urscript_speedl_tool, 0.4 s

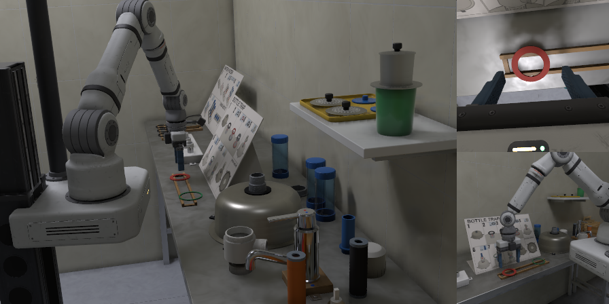R -197 585 1890, 0 100 -1, 19 -1 -98, 86. Base. Camera 1450, -1 28 96, 100 5 0

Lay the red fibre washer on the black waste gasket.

speedl(in_tool([-0.001, -0.005, 0.023, 0.00, 0.00, -0.01]), a=5)
rq_move(55)
set_base([0.000, 0.000, 0.000])
